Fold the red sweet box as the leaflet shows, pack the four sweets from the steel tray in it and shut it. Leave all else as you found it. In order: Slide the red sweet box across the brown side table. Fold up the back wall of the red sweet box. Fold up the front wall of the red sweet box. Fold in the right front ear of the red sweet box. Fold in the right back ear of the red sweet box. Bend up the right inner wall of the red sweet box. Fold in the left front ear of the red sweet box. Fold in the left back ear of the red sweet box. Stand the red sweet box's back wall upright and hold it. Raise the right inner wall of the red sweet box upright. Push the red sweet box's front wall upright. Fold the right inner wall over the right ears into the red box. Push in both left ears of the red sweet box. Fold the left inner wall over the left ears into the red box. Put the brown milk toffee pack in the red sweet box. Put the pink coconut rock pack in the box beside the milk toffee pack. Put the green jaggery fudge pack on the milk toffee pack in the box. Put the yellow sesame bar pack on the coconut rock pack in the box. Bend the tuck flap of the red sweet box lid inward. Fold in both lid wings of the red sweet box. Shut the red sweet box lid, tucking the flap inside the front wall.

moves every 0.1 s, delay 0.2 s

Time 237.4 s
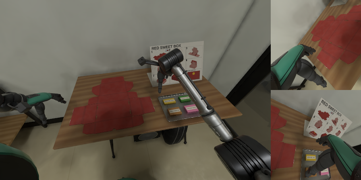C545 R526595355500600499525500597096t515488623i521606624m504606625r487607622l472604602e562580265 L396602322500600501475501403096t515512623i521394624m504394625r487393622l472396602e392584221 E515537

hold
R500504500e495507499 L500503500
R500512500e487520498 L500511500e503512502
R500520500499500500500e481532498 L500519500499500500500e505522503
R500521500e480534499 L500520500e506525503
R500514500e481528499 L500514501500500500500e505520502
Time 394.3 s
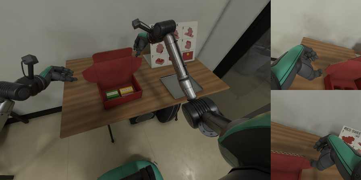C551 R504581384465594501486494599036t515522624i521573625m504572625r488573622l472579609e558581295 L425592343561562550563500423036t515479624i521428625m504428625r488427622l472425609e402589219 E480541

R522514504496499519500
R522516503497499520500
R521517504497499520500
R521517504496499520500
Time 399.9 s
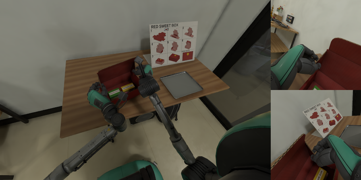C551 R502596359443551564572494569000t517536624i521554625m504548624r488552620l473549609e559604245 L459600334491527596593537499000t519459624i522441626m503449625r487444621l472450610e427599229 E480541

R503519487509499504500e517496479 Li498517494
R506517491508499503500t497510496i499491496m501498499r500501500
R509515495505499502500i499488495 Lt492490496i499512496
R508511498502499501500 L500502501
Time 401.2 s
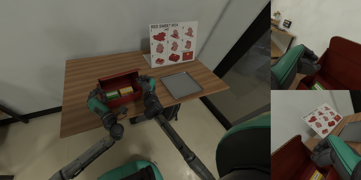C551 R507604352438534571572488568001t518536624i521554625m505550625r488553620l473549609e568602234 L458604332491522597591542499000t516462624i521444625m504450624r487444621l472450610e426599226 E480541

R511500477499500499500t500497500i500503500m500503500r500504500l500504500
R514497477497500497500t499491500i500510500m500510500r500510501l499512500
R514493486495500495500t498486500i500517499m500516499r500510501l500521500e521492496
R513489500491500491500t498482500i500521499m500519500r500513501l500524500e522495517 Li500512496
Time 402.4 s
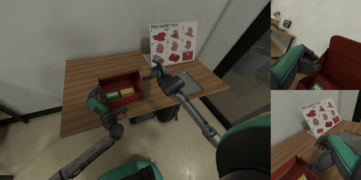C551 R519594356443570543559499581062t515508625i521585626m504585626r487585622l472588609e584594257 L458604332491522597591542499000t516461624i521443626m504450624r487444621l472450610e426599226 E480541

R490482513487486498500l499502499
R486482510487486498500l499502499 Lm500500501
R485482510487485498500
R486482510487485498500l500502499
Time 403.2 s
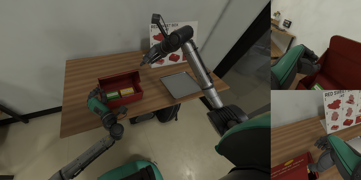C551 R510581365441580489524530592062t515508625i521585626m504585626r487585622l473585610e577580289 L458604332491522597591542499000t516461624i521443626m504450625r487444621l472450610e426599226 E480541

R484484509488485498500
R480487504490485498500l500503499
R475491496494485499500
R467499484499484499500
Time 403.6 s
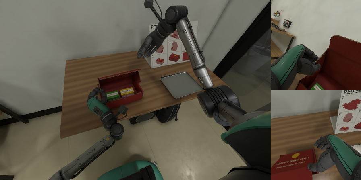C551 R504574367449578464505545589062t515508625i521585626m504585626r487585622l472589609e568571302 L458604332491522597591542499000t516461624i521443626m504450625r487444621l472450610e426599226 E480541

R461506474504484500500
R457510467507483501500
R456511466507483501500
R456510466507483501500
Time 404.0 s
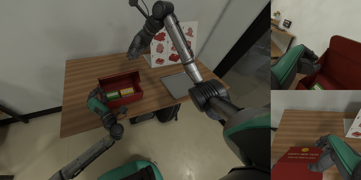C551 R489576358459579456485542589062t515508625i521585626m504585626r487585622l473589609e561572302 L458604332491522597591542499000t516461624i521443626m504450625r487444621l472450610e426599226 E480541

R458511467507484501500
R466513469506487501500
R477516473506491502500
R491520480509496504500e515516484
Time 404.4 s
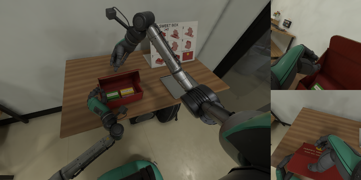C551 R473581344468583455465533587062t515508625i521585626m504585626r487585622l473589609e556576300 L458604332491522597591542499000t516461624i521443626m504450625r487444621l472450610e426599226 E480541

R501521485513499506500e526519478
R505520491516500507500
R503518496518500508500 Lt496488496m500503498
R500519501516500507500
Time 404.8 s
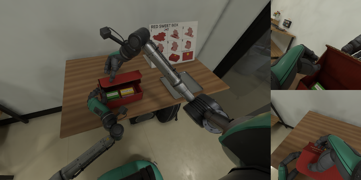C551 R471588338463587468459516590063t516508625i521585626m504585626r487585622l473589609e563583292 L458604332491522597591542499000t516462624i521444626m504450625r487444621l472450610e426599226 E480541

R498519504513500506500t498501500
R499514504508501503500 Lm500500499
hold
Rt497502500
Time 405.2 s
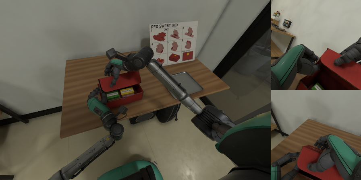C551 R470594339457588483458497591063t517508625i521585626m504585626r487585622l473589609e569587285 L458604332491522597591542499000t516463625i521445626m504452624r487444621l472450610e426599226 E480541

hold
Rt496502500
Rt496502499
Lt498493498i499505498
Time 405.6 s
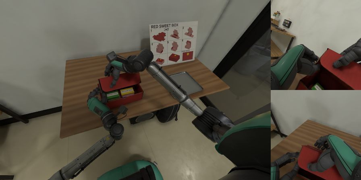C551 R470594339456588484459496591062t516508625i521585626m504585626r487585622l473589609e569588285 L458604332491522597591542499000t516463625i521445626m504451624r487444621l472450610e426599226 E480541

L500500499t499500500i500501500
Rt496501500 Lt500501500i500499500m500499500r500499500l500499500
L500501499t500502500i501498500m500498500r500498500l500498500
L502504493t500502499i500498499m500497500r500497500l500497500
R501501502500500500500 L503510484t500502499i500497499m500496500r500496500l500496500
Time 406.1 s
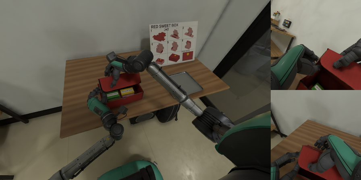C551 R470594339456588484459496591062t515508624i521585626m504585626r487585622l473589609e569588285 L458604332491522597591542499003t516465625i521443626m504451623r487443621l472450610e426599226 E480541

L504512474t499508500i500492500m500488501r500491501l500490500
Rt496502500 L505509467500501500500t499513500i500487501m500483502r500486501l500482500
L498504468499504496500t499516500i500484501m500479502r500487501l500479500
L485500477496509491500t500517500i500483500m500480501r500485500l500479500
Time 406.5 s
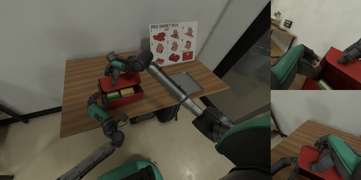C551 R470594339456588484458496591063t515508624i521585626m504585626r487585622l473589609e569588285 L459608323492522597591542498019t515472625i521435626m504440624r487434621l472440610e424600220 E480541

L474498485494513489500t500517500i500483500m500481500r500482500l500479499
L471497489494514489500t500514500i500486500m500484500r500482500l501485499e450477476
L475497496494514494500r500489500
L481497507495515503500r500497500
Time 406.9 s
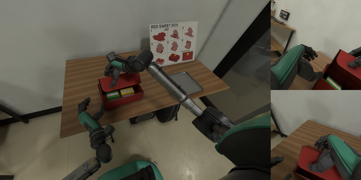C551 R470594339456588484458496591063t515508624i521585626m504585626r487585622l473589609e569588285 L452608315511529595594529481062t515492625i521415626m504416625r487413622l472413609e409595209 E480541

Rt497503501 L485498516496516510500l500499500
L486499519497516512500
Rt497503500 L486499520497516513500l499498500
L486499520497516513500
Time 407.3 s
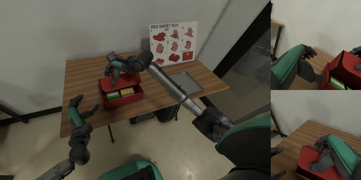C551 R470594339456588484458496591062t514508625i521585626m504585626r487585622l473589609e569588285 L446607319527536589584535459070t515496625i521411626m504411626r487410622l473409609e396585208 E480541

L486499519497515513500
L486498519497515513500
Rt498503500 L487498519496516513500
L487498520496516513500e485479510
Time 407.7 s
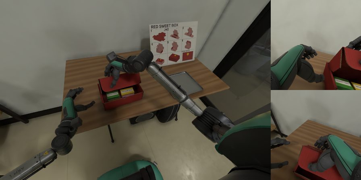C551 R470594339456588484458496591062t514508625i521585626m504585626r487585622l473589609e569588285 L441607327538546580566547441070t515496625i521411626m504411626r487410622l473410609e388577210 E480541

L487498520497516512500e487480511
L487498520497516512500
L487499519497516513500
L487499519497515513500
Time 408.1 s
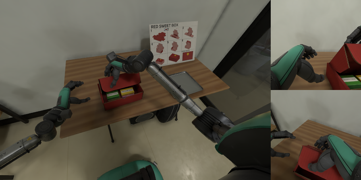C551 R470594339456588484458496591062t515508625i521585626m504585626r487585622l473589609e569588285 L436607334546557568542554427070t515496625i521411626m504411626r487410622l473410609e383569215 E480541

L487498520496515513500
L488498520496516513500
L490498516497513510500
Rt498502499
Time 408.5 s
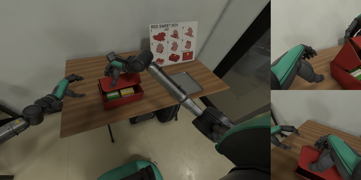C551 R470594339456588484458496591062t515508625i521585626m504585626r487585622l473589609e569588285 L431606342548569554514555418070t515496625i521411626m504411626r487410622l473410609e381564221 E480541

hold
hold
hold
Rt498503500
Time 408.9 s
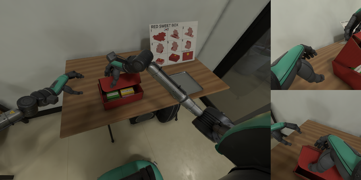C551 R470594339456588484458496591062t515508624i521585626m504585626r487585622l473589609e569588285 L430607344548572551507554416070t515496625i521411626m504411626r487410622l473410609e381563223 E480541

hold
L500500501
L501500501
hold
Rt497503501
L500500501
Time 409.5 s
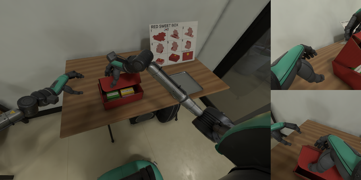C551 R470594340456588484459496591062t516508624i521585626m504585626r487585622l473589609e569588285 L430607344548572551508554416070t515496625i521411626m504411626r487410622l473410609e381563224 E480541

hold
hold
L510509507496506501500
L520517513491511502500
L526521518488514503500
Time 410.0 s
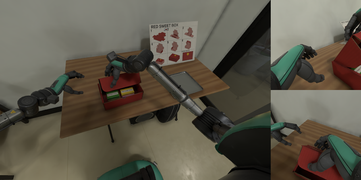C551 R471594340456588484459496591062t515509625i521585626m504585626r487585622l473589609e569588285 L431608345549573548505553415070t515496625i521411626m504411626r487410622l473410609e382563226 E480541

L525521518487514503500
Rt497502499 L525521518487514503500e522498541
L524521517488513503500e527503538
L521519510491511503500e523503529
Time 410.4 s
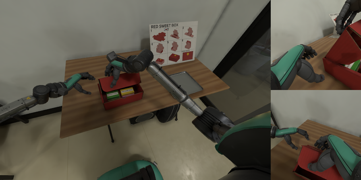C551 R470594340456588484459496591062t515509625i521585626m504585626r487585622l473589609e569588285 L442617351553581525486537408070t515496625i521411626m504411626r487410622l473410609e388560242 E480541

L517515502494507502500
L512512492497503501500
R500502500501500501500 L509509486
R501507502505502503500 L505506488
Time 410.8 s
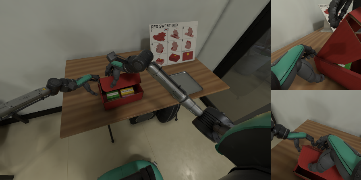C551 R470594340456588484459496591062t515508624i521585626m504585626r487585622l473589609e569588285 L449624352553584510475527407070t515496625i521411626m504411626r487410622l473410609e394561250 E480541

R502513502510503504500
R502518500512503504500t496502500 Li500501500
R502520498512501505500 Li500503500
R502520496512500505500
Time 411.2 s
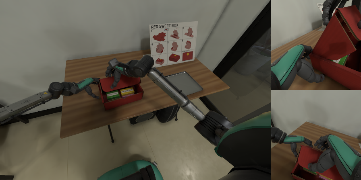C551 R471598340452588494462485591062t515508624i521585626m504585626r487585622l473589609e572590280 L450625349553584511475528407071t515496625i521408626m504411626r487410622l473410609e393561249 E480541

R502519495511500505500
R501518495505500502500t498502500 Li501504500
R501516497500500500500
R502514495501500500500t500503501 Li501505500
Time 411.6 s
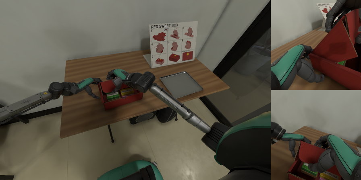C551 R471605339447585506463471588063t513508624i521585626m504586626r488587622l473589609e576593271 L450625349553584511475528407071t515496625i520408625m504411626r487410622l473410609e393561249 E480541

R503513493504500502500m499499500
R502511494501500501500r500496500 Li501506500
R501509497495500499500t502506500i500498500r500499500l500497500
R500507500491500497500t502508500i500497500l500494500
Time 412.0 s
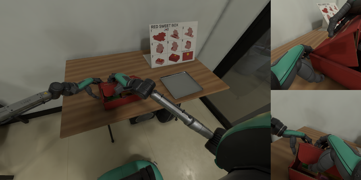C551 R472608337446584509464467587065t513506625i521585626m504588626r488590621l473589609e578594268 L450625349553584511475528407071t515496625i521409625m504411626r487410622l473410609e393561249 E480541

R500507500491500497500m500497500r499498500 Li501506500
R499507500493500497500m500496500l499504499 L500500500500501500500
Rl499502500
Rm499497500r499498501l499500500 Li500506501
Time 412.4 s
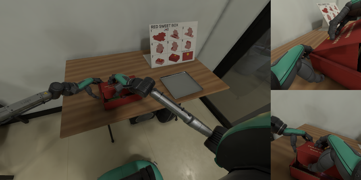C551 R472609337449586502462475589063t514507625i521583626m505588625r488590621l473586609e577593270 L450625349553584511475528407071t515496625i521410625m504411626r487410622l473410609e393561249 E480541

R500506499l500499500
Li501507501
R500507499494500498500
R500508499489500496500t501503500i500502500m499498500l500501500
R501509497485500495500t501499500i500505500m499499501r499497500l501500500
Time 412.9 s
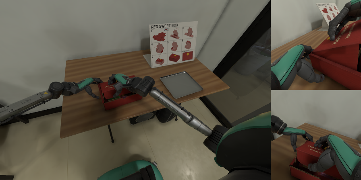C551 R472609337450586501462477590063t514508625i521583626m505589625r488591621l472588609e576593271 L450625350553584511475528407071t515496625i521410625m504411626r487410622l473410609e393561249 E480541

R503509493485500495500t501498500i500505500
R503510492486500495500l500501500 L501500499
R502509494488500495500t501502500i500499500m499499500r498495501l499501500
R501508496488500495500t501512501i499494500m499496500r498488501l499497500
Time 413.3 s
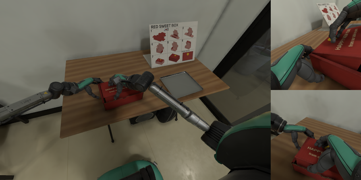C551 R473611335455588488461493592073t514501624i521587626m505592626r489596620l473589609e575592274 L450625349553584511475528407070t515496625i522412625m504411626r487410622l473410609e393561249 E480541

R501507497488500496500t502522499i499489499m500494499
R501505498490500497500t501520499i499492500m500494499r499494501l500502499 Li499502500
Rt500494500i500506500m500501500r499496501l500502500 Li499501500
R500506497t499486500m500503500r498495501 Li499500500
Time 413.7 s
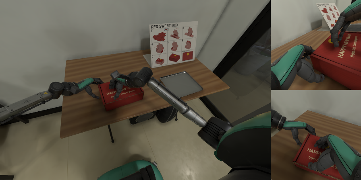C551 R474612334459588478461505592048t516519624i520578625m504586625r489592621l472587609e572591278 L450625349553584510475528407068t515496625i522415626m504411626r487410622l473410609e393561249 E480541

hold
Rr497493501l501500500 Li500499500
R500504497r497492501l500501500 L498499501i500498500
R501494497r497491501 L489492503i500498500
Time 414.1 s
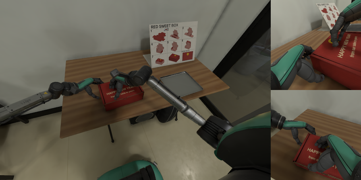C551 R474612334459588477461506592067t515506624i521587626m504588625r489593621l473589609e572591278 L450625349553584510475528407069t515496625i521414626m504411626r487410622l473410609e393561249 E480541

R505482497r497491501l499502500 L478484503i500498500
R520475500r498495501e516490506 L469475494i500498500
R536475502r500502500l500501500 L466469483
R546479502r501504500 L466466477
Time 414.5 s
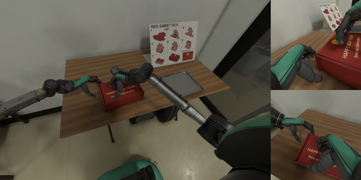C551 R477606333460588475461508592068t515505624i521588626m504589625r486584622l472590609e575589279 L443620349553584511475528407070t515496625i521412626m504411626r487410622l473410609e390558246 E480541

R547479502 L469468478
R547480502 L480480485
R544481503
R528488502
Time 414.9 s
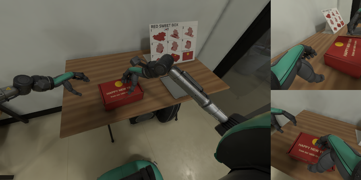C551 R496597335460588475462508592068t515505624i521588626m504589625r487588622l473591609e589583276 L431608341553584511475528407070t515496625i521411626m504411626r487410622l473410609e381550236 E480541

R511495501 L500500501
hold
hold
hold
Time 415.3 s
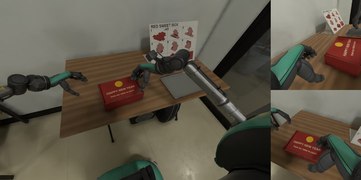C551 R503594335460588475461509592068t515505624i521588626m504589625r487588622l473591609e594579274 L431607340553584510475528407070t515496625i521411626m504411626r487410622l473410609e381550236 E480541

hold
hold
hold
hold
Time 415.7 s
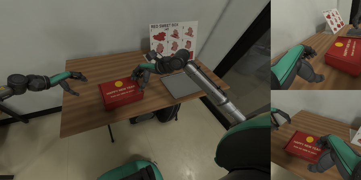C551 R503594335460588475461509592068t515505624i521588626m504589625r487588622l473591609e594579274 L431607340553584510475528407070t515496625i521411626m504411626r487410622l473410609e381550236 E480541

hold
hold
hold
hold
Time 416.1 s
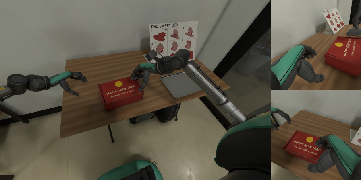C551 R503594335460588475461509592068t515505624i521588626m504589625r487588622l473591609e594579274 L431607341553584510475528407070t515496625i521411626m504411626r487410622l473410609e381550236 E480541

done
